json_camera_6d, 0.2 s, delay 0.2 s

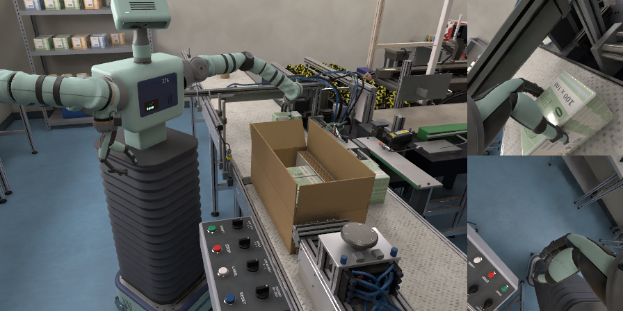R -280 29 920, 61 59 53, -73 68 9, 24, tips 12 21 104, 18 58 105, 3 58 105. L 291 -222 1891, -1 87 50, 21 49 -85, 77, tips 13 8 104, 17 -81 106, 3 -82 105. Base. Camera 780, 0 -89 -46
{"right": {"position": [-0.280, 0.029, 0.920], "rotation": [0.308, 0.435, -0.846, -0.726, 0.682, 0.086], "gripper": 0.024, "thumb": [0.012, 0.021, 0.104], "index": [0.018, 0.058, 0.105], "middle": [0.003, 0.058, 0.105]}, "left": {"position": [0.291, -0.222, 1.891], "rotation": [0.978, -0.097, 0.183, 0.207, 0.488, -0.848], "gripper": 0.077, "thumb": [0.013, 0.008, 0.104], "index": [0.017, -0.081, 0.106], "middle": [0.003, -0.082, 0.105]}, "base": [0.000, 0.000, 0.000]}

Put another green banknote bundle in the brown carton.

{"right": {"position": [-0.279, 0.028, 0.921], "rotation": [0.308, 0.435, -0.846, -0.727, 0.682, 0.086], "gripper": 0.024, "thumb": [0.013, 0.021, 0.104], "index": [0.018, 0.058, 0.105], "middle": [0.004, 0.058, 0.105]}, "left": {"position": [0.292, -0.266, 1.871], "rotation": [0.978, -0.096, 0.184, 0.207, 0.488, -0.848], "gripper": 0.063, "thumb": [0.014, -0.031, 0.104], "index": [0.017, -0.056, 0.106], "middle": [0.003, -0.068, 0.104]}, "base": [0.000, 0.000, 0.000]}
